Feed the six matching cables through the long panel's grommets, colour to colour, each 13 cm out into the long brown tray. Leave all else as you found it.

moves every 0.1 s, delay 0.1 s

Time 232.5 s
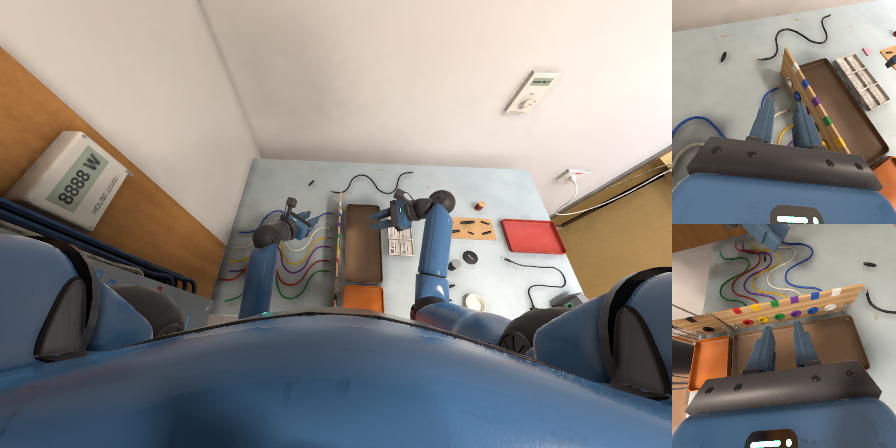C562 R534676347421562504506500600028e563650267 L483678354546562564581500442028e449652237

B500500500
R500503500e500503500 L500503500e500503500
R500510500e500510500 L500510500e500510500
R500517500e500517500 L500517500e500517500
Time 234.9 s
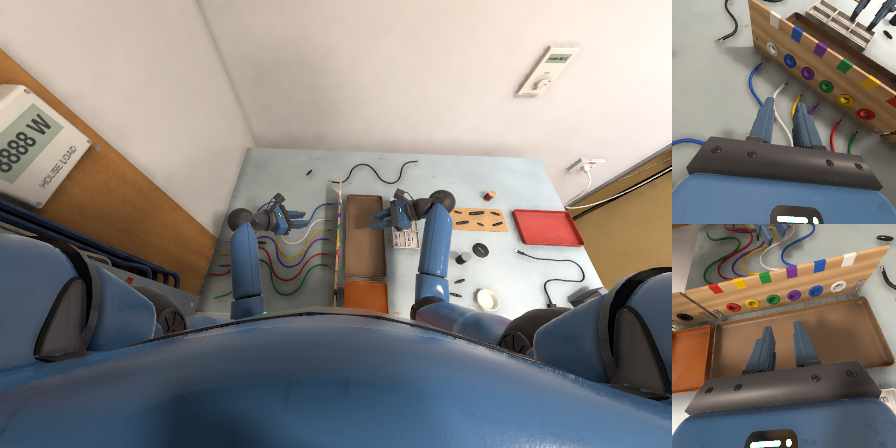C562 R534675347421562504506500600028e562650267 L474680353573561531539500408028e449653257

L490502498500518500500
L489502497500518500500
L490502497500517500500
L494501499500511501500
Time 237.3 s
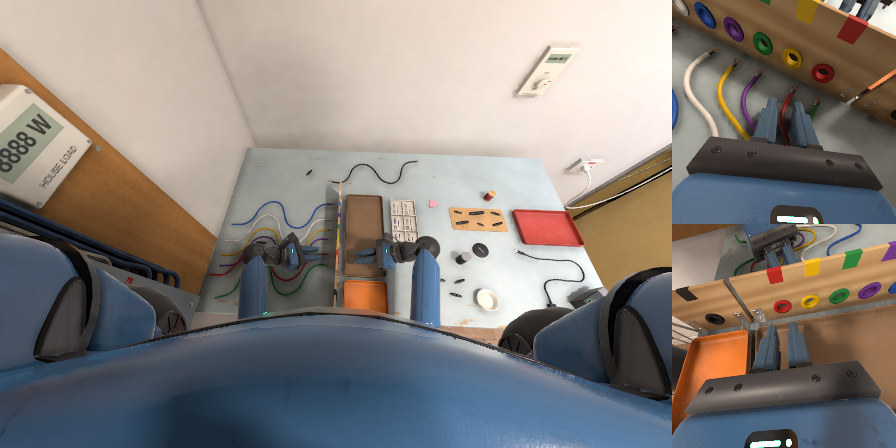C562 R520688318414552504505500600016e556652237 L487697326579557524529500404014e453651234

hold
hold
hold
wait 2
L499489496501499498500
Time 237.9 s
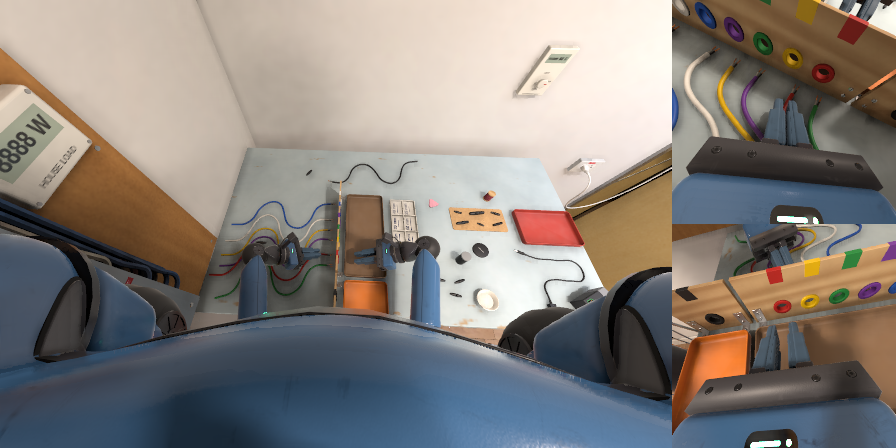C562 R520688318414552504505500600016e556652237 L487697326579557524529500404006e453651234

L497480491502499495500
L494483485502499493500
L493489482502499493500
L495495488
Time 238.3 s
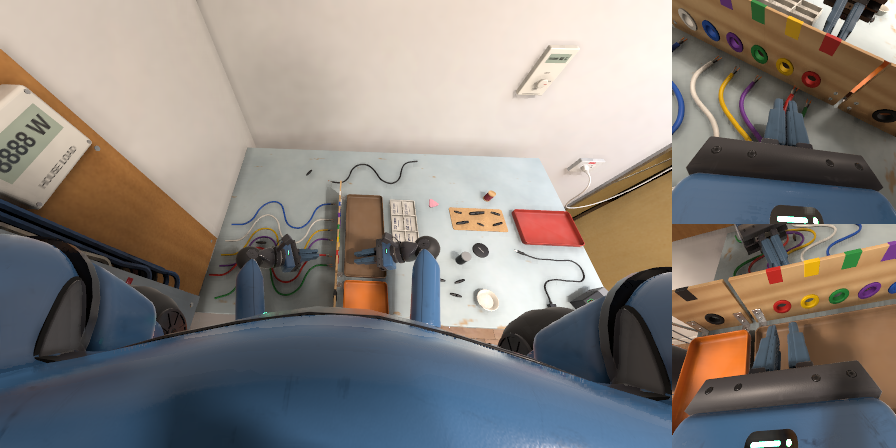C562 R520688318414552504505500600016e556652237 L485691321582550527531500405006e456649228

L499499496500500499500
hold
hold
hold
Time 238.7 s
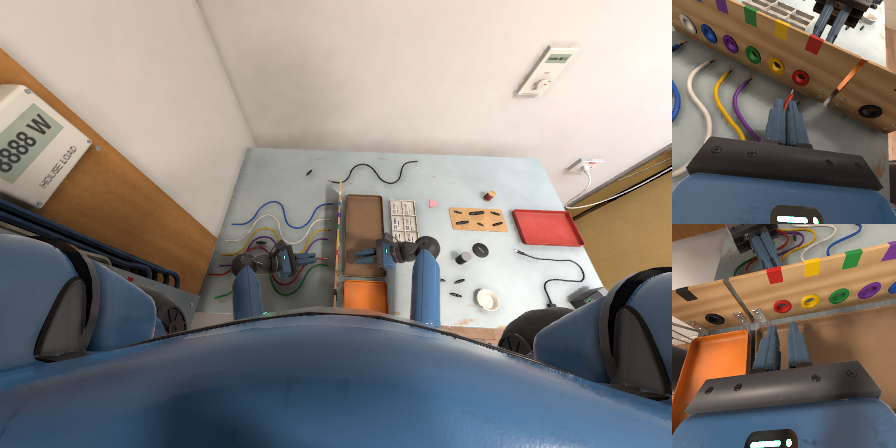C562 R520688318414552504505500600016e556652237 L484690319583548527531500405006e457649227

hold
L507500501
L514499502
L517499500
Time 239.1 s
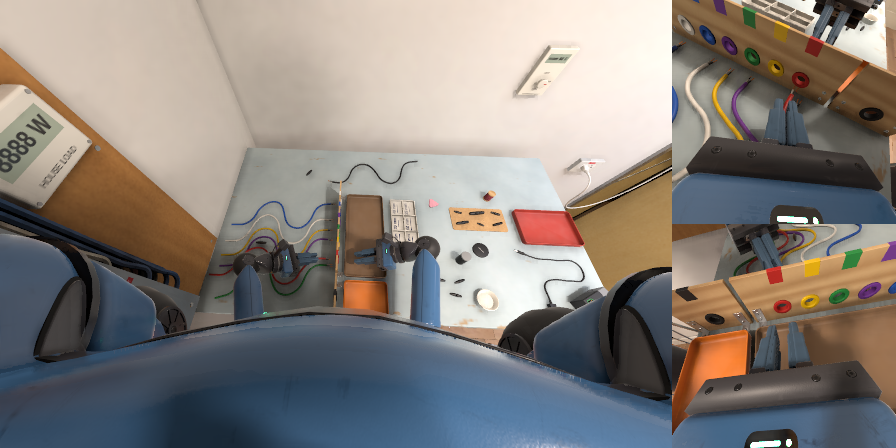C562 R520688318414552504505500600016e556652237 L488690320583548527531500405006e455649227

L518499499
L518499498
L518500498
L517500498
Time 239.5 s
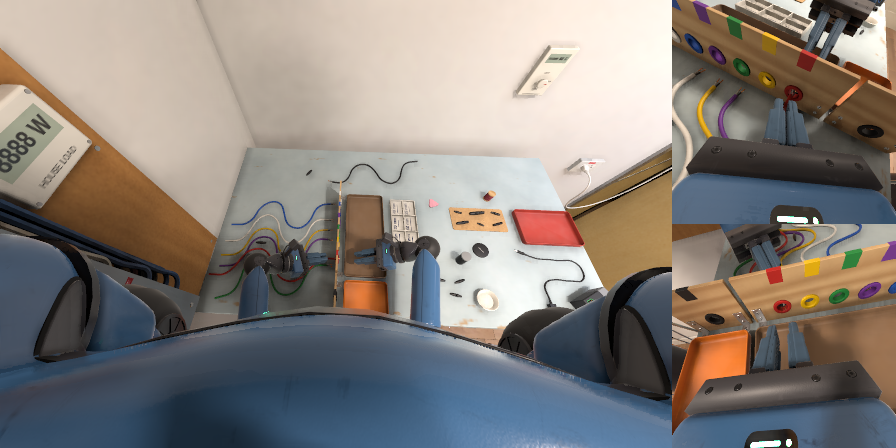C562 R520688318414552504505500600016e556652237 L496690319583548527531500405006e451648225

L515499499
L509499499
hold
hold
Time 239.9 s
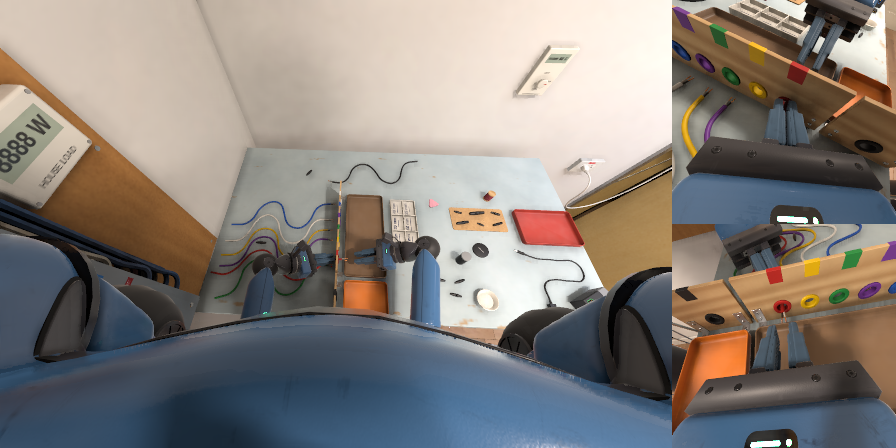C562 R520688318414552504505500600016e556652237 L500690319583548527531500405006e449648224

hold
R490501500
R480503501
R477504501
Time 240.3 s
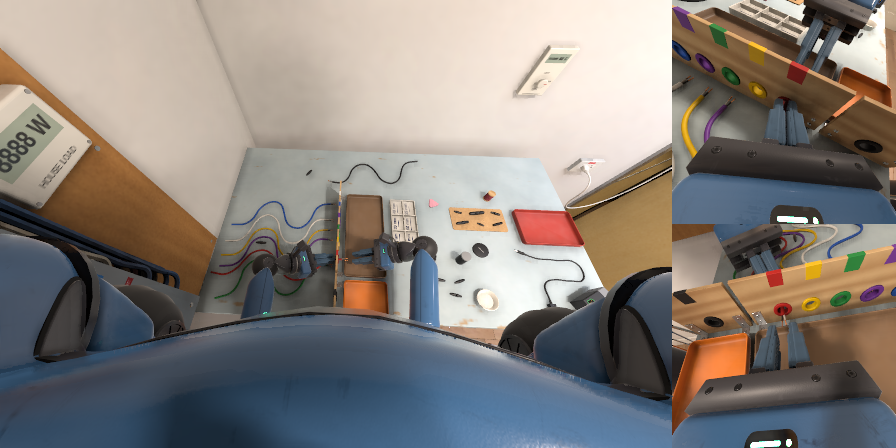C562 R516688318414552504505500600016e556652237 L500690319583548527531500405006e449648224

R478505501
R483507500
R489508500
R495505500
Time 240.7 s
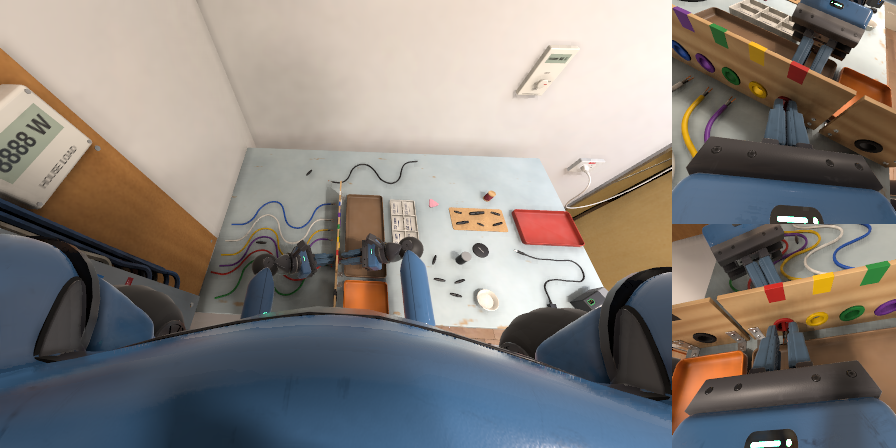C562 R508691318414552504505500600016e557652236 L500690319583548527531500405006e449648224

hold
hold
R500500500500500500484
hold
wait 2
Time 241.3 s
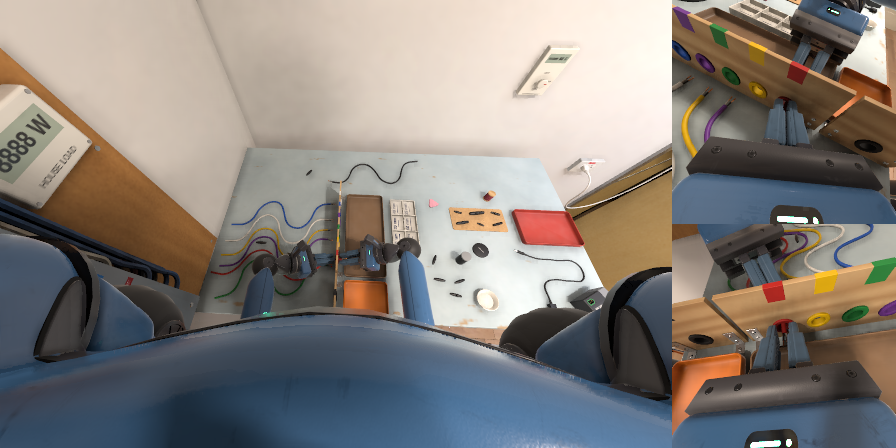C562 R508692318414552504505500600013e558652236 L500690319583548527531500405006e449648224

hold
hold
hold
hold
L500500500500500500513
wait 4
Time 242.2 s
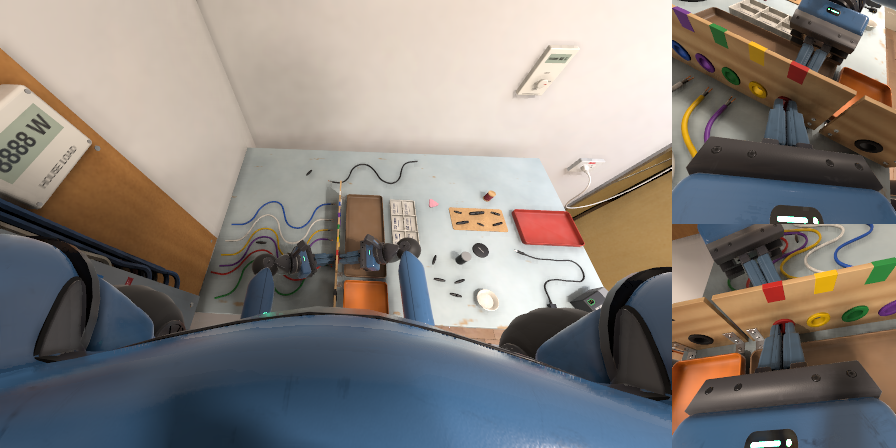C562 R508692318414552504505500600007e557652236 L500690319583548527531500405011e449648224

hold
hold
hold
R505499500500501499500 L495495500
R514499500499503497500 L486488500
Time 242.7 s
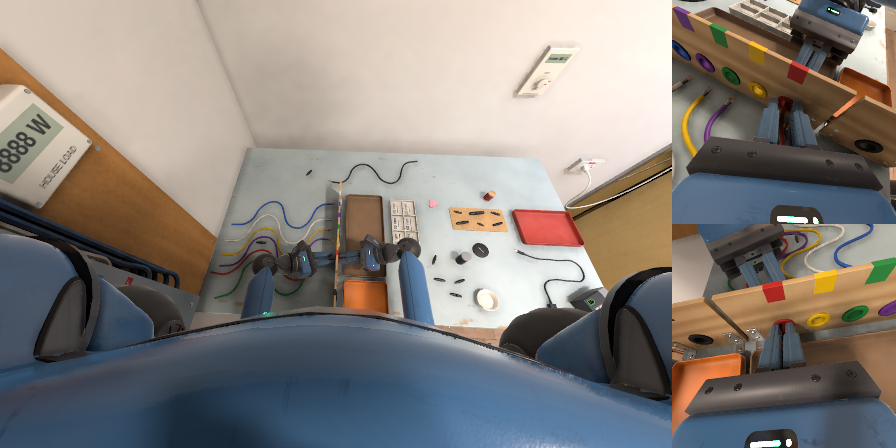C562 R509692318415552505506500600007e557652236 L499689319583548527531500405019e450648224

R522500500499504495500 L478485505500500501509
R528501499499504494500 L472488516500499502500
R534501499499505493500 L470492528499499503500
R538502499499506491500 L469497535499499504500
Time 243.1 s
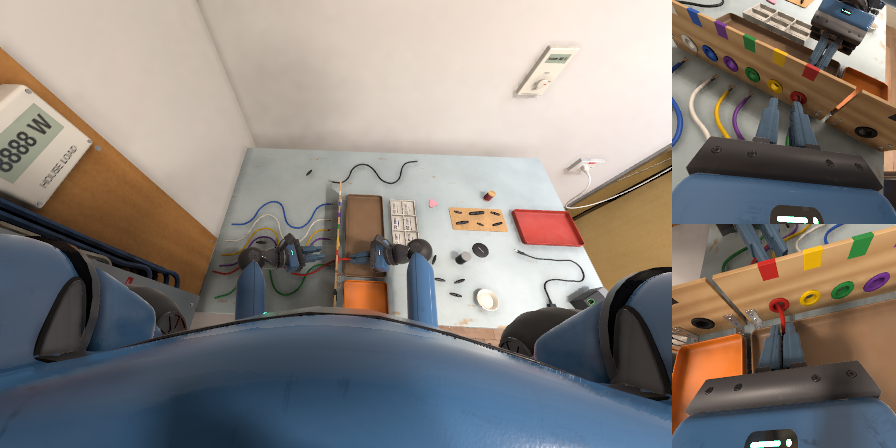C562 R521692318420559510513501599007e555652234 L487684326582551528532500405019e454650231

R537502498499506491500 L469501537499499504500
R534501498499505492500 L471503535498499504500
R528501498499503495500 L475505530499499503500
R522501498 L479507525500499503500
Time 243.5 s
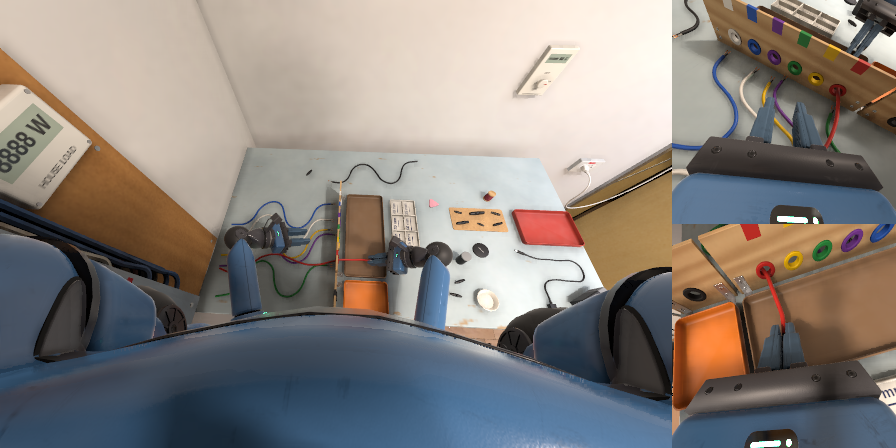C562 R536692317428567515520500598007e553652233 L475685341579555528533500406028e451653248

R512502499 L486506517
R497504500500500499500
R488506500 L499500501
R487508500
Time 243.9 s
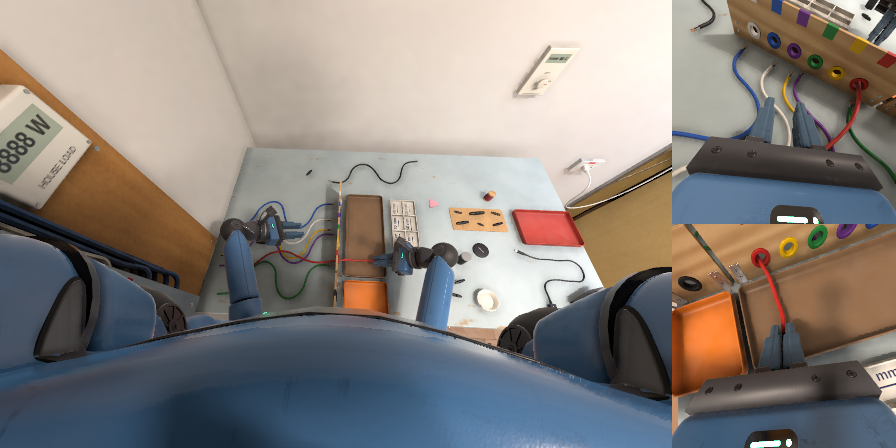C562 R536694317429568515520500598007e553652232 L471687345578556528534500406028e450653252

R490507500500500500511
hold
R499501500
hold
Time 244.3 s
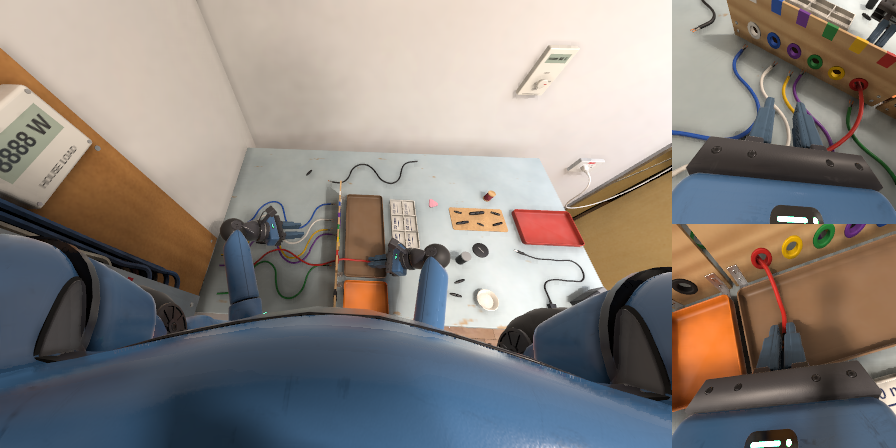C562 R534696317429568515520500598018e553651232 L471687345578556528534501406028e450653252

L500500500
hold
hold
hold
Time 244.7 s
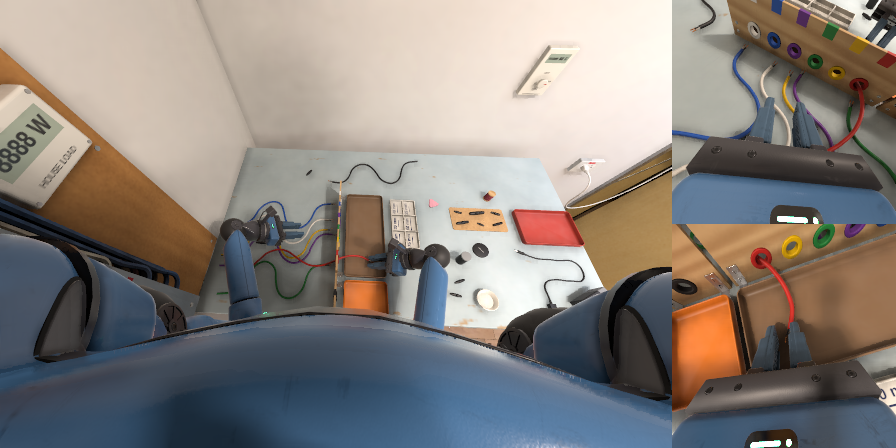C562 R534696317429568515520500598018e553651232 L471687345578556528534501406028e450653252

R502495500
R506486500
R510479499500500500533
R513476499
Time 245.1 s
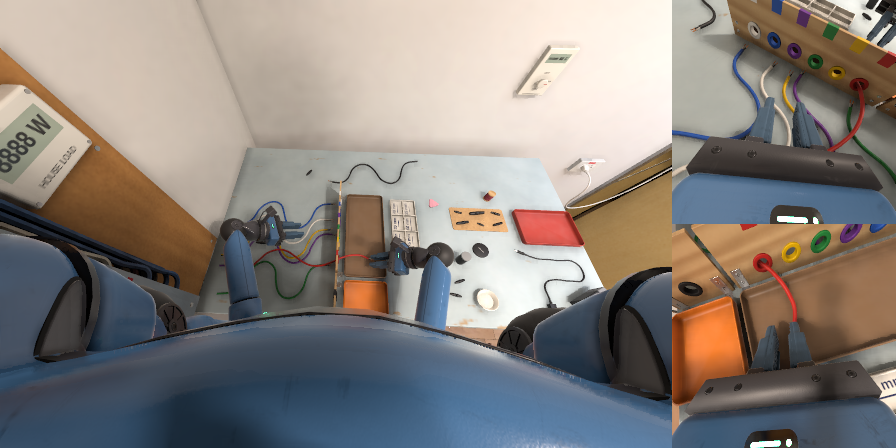C562 R536691317429568515521500598018e553652232 L471687345578556528534501406028e450653252

R515477500
R516480500
R512487499
hold
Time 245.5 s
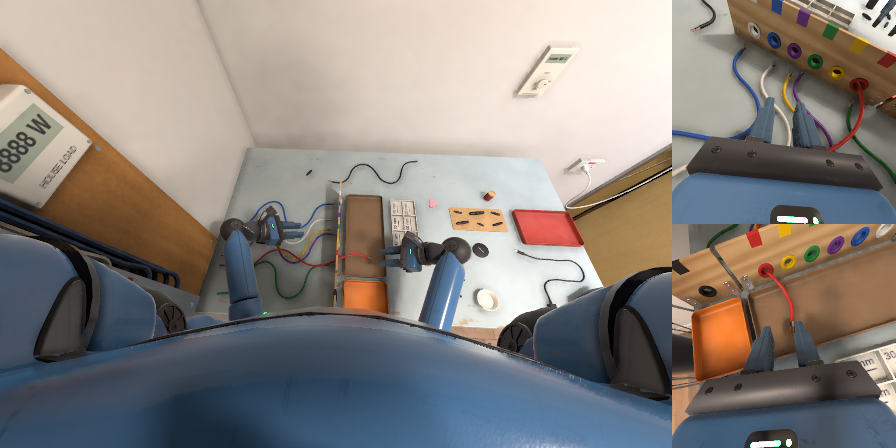C562 R543682317429568515521500598045e552652235 L471687345578556528534501406028e450653252

R500499500
hold
hold
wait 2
R492501506500498503465 L510502504499497501494
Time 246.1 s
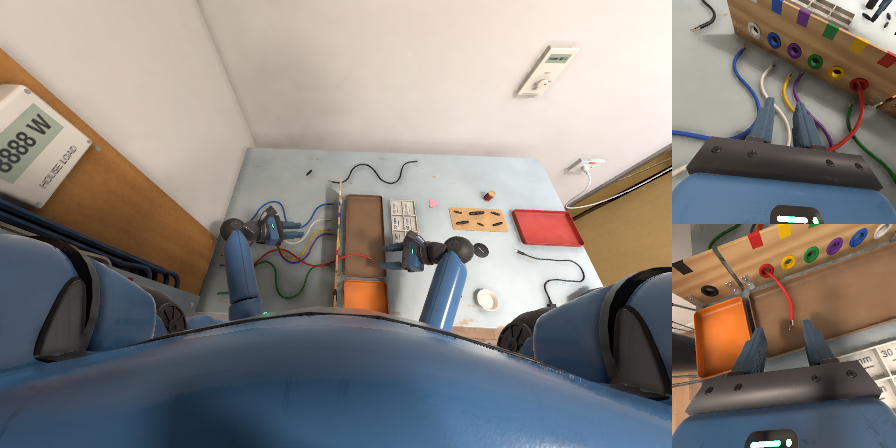C562 R543682317429568515521500598051e553652236 L471687345578556528534501406028e450653252

R482502513501496506500 L521505509499493501500
R477504517501494507500 L527507511499491500500
R474505518501494508500 L527508512500491500500
R472505518501494509500 L522513509500494500500
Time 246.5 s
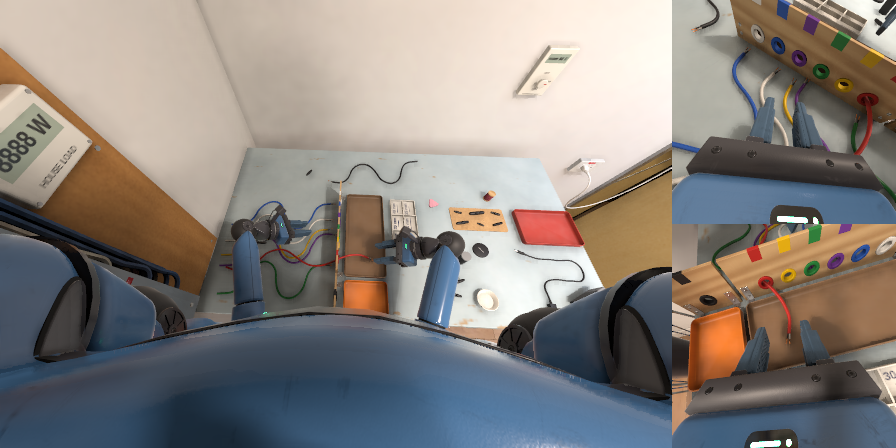C562 R535684323422562510513501599031e556653242 L480689349574558535543500410022e450653250

R471506516501494509500 L515516506500496500500
R474507513501495507500 L508516504
R479508509501497504500 L503514501
R488505504 L501508500
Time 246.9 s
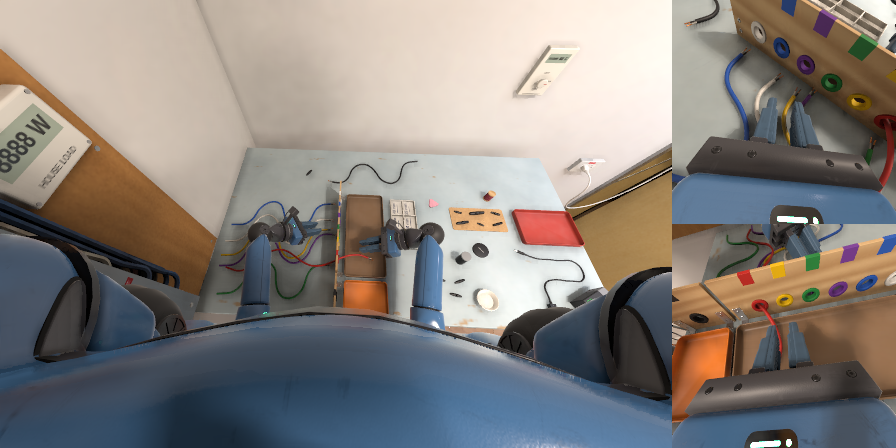C562 R523687329415552504505501600016e558653249 L486696352572558539548500412022e450653250

R497501501
hold
L500500500500500500478
hold
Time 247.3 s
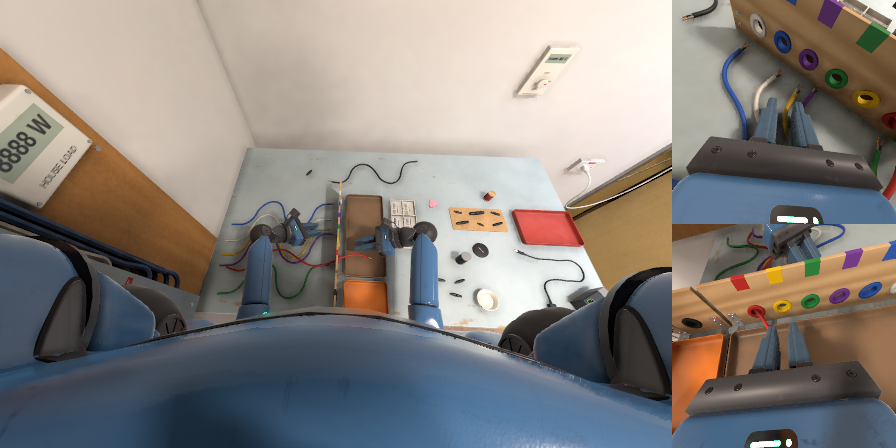C562 R521688330414552504505500600016e558653249 L486697352572558539548500412022e450653250

hold
hold
hold
hold
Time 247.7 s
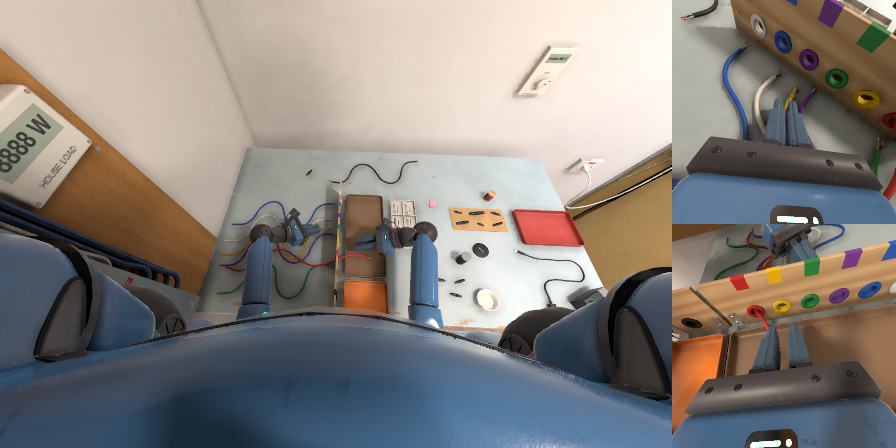C562 R521688330415552504505500600016e558653249 L486697352572558539548500412006e450653250

hold
hold
L500492495
L499485489500501499500
L498485482501504497500
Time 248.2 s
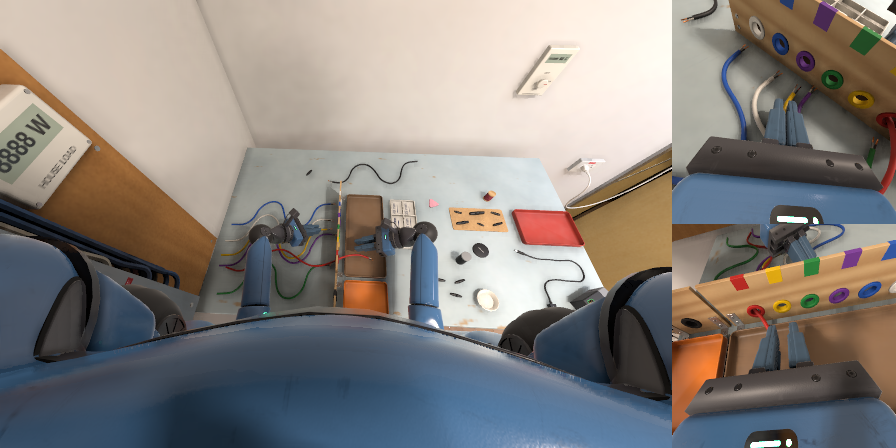C562 R521688330415552504505500600016e558653249 L486694349572557539547500412006e450653247

L498488475502506495500
L498492471502506495500
L498496470502506495500
L498498474502505496500
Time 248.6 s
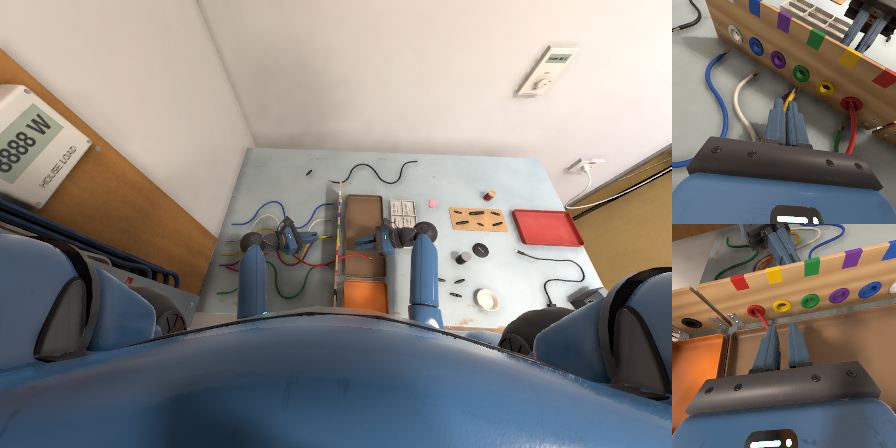C562 R521688330415552504505500600016e558653249 L485690337579550534539499408006e452652239

L498498480501503497500
L499499489
L499500496500501500500
hold
